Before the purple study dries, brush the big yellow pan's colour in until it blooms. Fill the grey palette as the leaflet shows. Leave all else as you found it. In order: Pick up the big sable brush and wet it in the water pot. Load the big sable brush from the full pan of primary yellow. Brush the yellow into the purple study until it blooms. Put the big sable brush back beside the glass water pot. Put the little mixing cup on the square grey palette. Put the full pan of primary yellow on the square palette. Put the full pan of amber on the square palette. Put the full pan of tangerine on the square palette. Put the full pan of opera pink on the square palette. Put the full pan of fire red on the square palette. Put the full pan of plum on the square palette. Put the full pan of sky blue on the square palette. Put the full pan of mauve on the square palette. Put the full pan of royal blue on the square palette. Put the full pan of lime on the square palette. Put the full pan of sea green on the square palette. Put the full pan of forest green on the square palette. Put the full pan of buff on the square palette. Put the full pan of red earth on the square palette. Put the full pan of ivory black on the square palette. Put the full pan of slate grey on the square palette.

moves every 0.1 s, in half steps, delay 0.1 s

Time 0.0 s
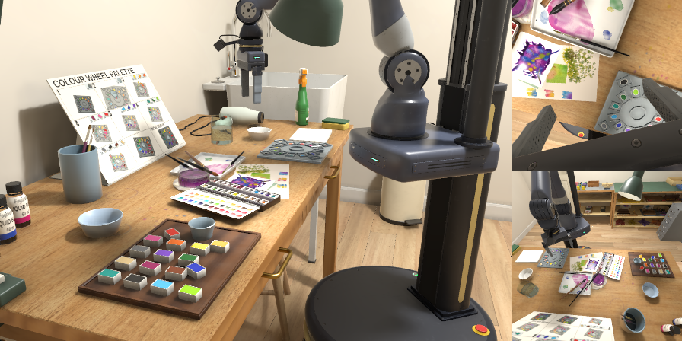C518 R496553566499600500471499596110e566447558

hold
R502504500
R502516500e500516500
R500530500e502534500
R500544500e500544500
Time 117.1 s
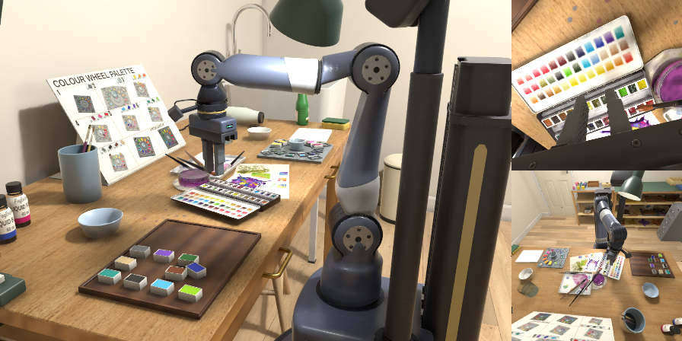C518 R476583491500600502427499568024e560524489

R485502393498486501500
R487500392497486500500
R485500393497486500500
R484500391498486501500
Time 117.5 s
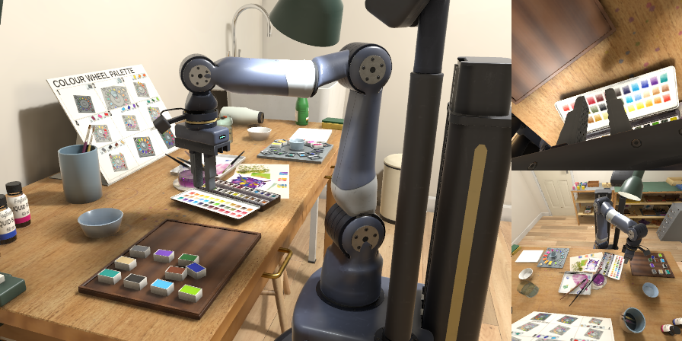C518 R473583468500600501420499561024e555524488

R486500390498488501500
R487500392499488498500
R485502393499486498500
R485502393498488501500
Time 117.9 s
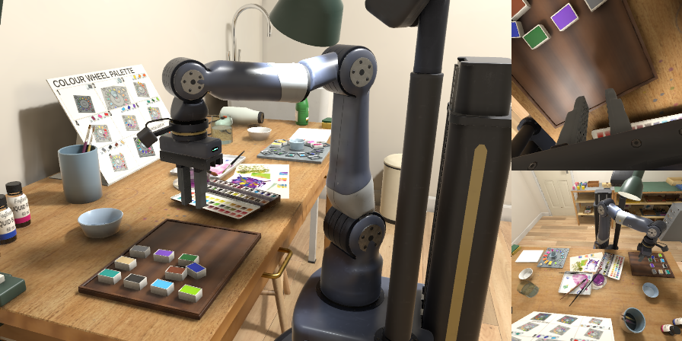C518 R470583444500600501415499552024e545525482

R485502393498490501500
R487504392497490500500
R487506394497490500500
R488510403498488501500
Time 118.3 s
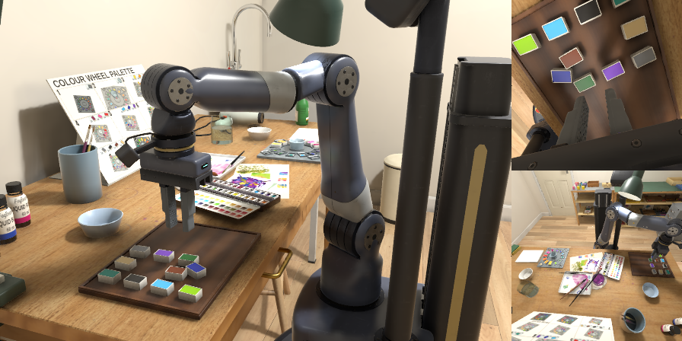C518 R467583421500600501411500545024e535528471

R490516416498486501500
R493520441497486500500
R496520466499488498500
R498512487
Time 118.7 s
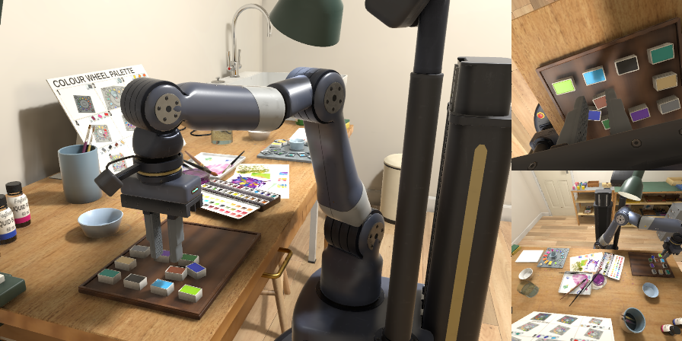C518 R465587403500600500407500536024e527534460

R500504497498498501500
hold
hold
hold
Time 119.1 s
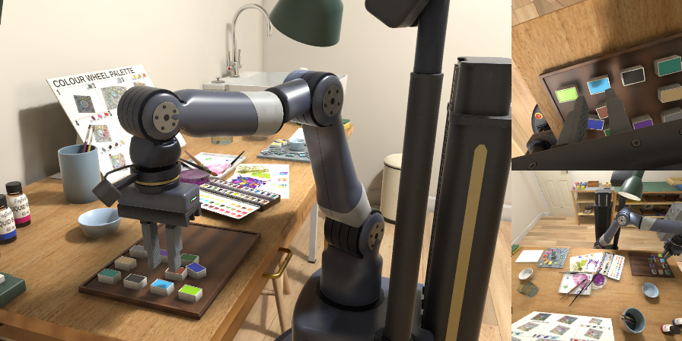C518 R465588401500600500406500533024e526534459

hold
hold
R502498503
hold
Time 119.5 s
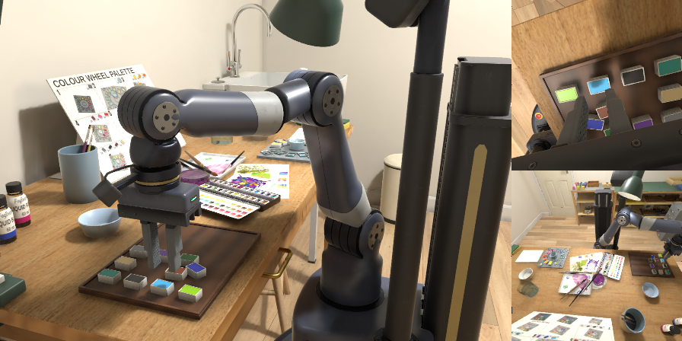C518 R465588401500600500406500533024e527534459

hold
hold
R498504501500502500513
R497510500
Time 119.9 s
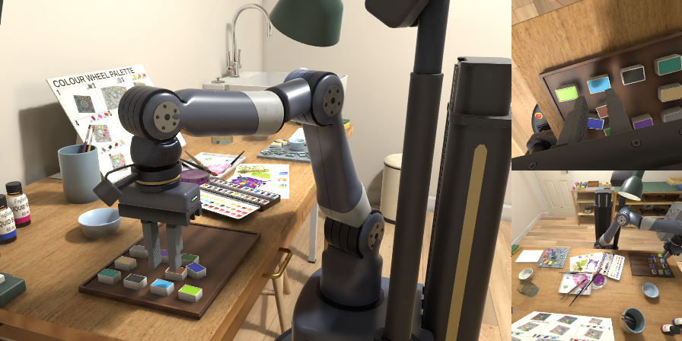C518 R465588401500600500406500533024e527534459

R497514500500504500500
R497514500
R497514500500504500500
R497512500
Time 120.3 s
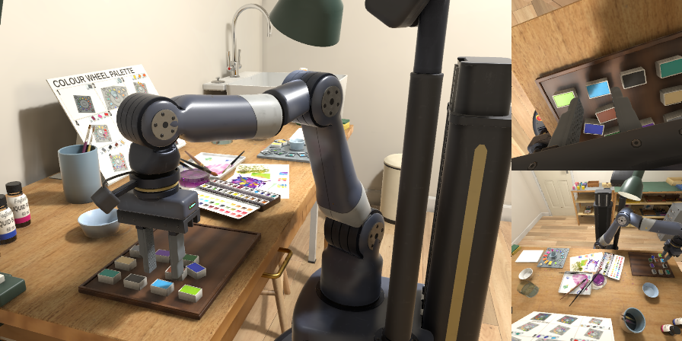C518 R464591401500600500406500535037e526535458

R497514500500502500500
R497516500500502500500
R498518501
R501518502
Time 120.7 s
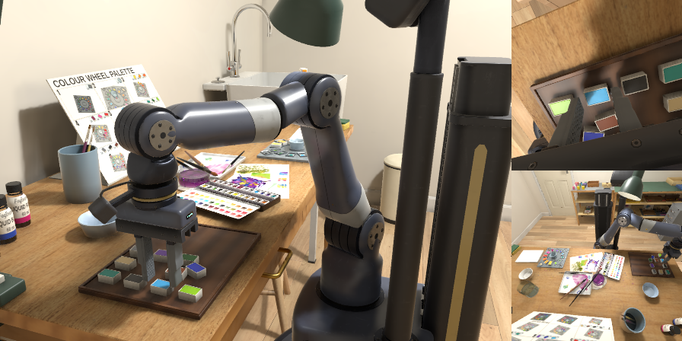C518 R464595400500600500407500537037e525535458

R501510502
hold
hold
R501500502500502500483
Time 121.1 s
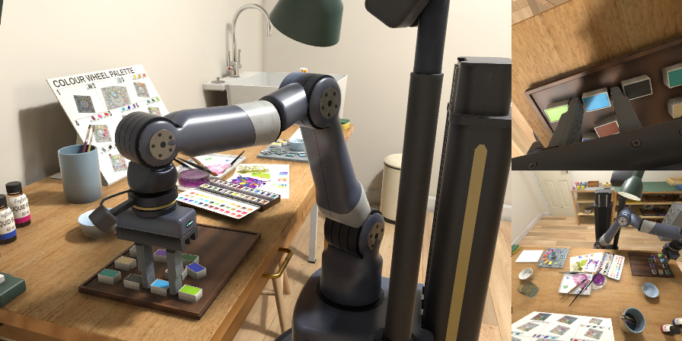C518 R464597400500600500407500537037e525535458

hold
hold
hold
R501484502498502501500
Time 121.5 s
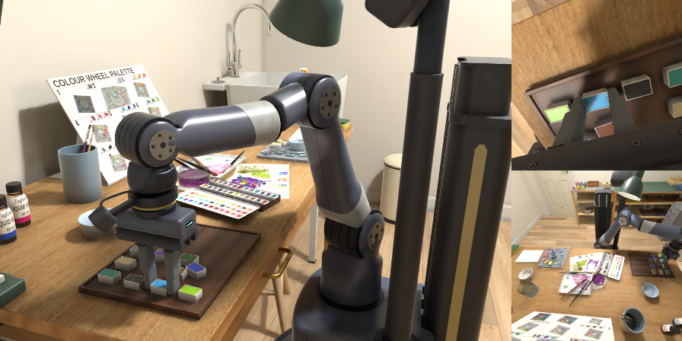C518 R464597400500600500408500538029e525535458

R502458506500506503500
R504442529500510503500
R509444565501516502500
R511454592501518502500
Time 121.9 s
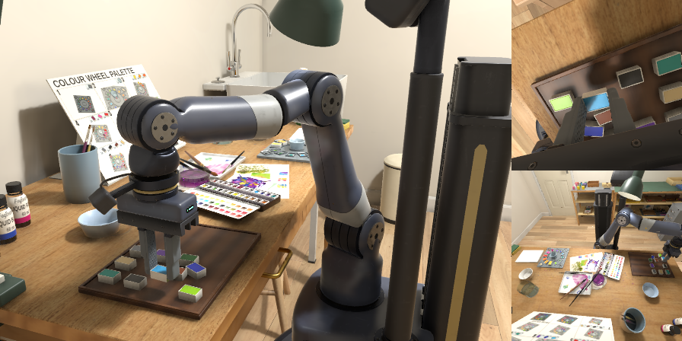C518 R464590403499600500409499542029e527534460

R514470603500516503500
R515484607500514503500
R516492609501512502500
R516496609501512502500
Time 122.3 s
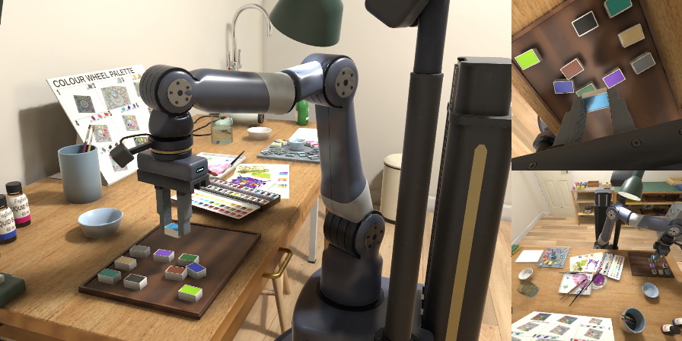C518 R466583424497600499415498553029e537527474

R516498609501512502500
R516498609501514502500
R514498610502514503500
R514498610502514503500
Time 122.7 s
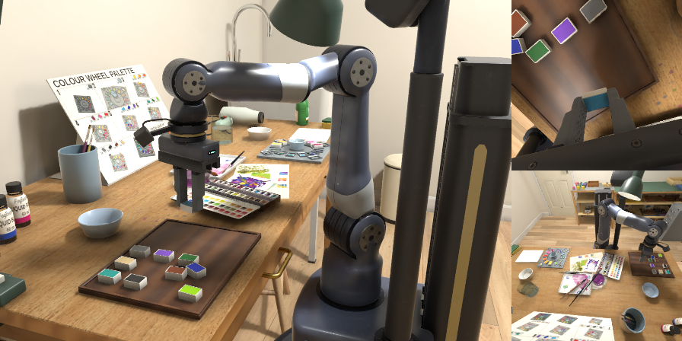C518 R469583448496600500421497561029e548524484

R514500610501514502500
R514500610501514502500
R514498610501514502500
R517498611501514502500
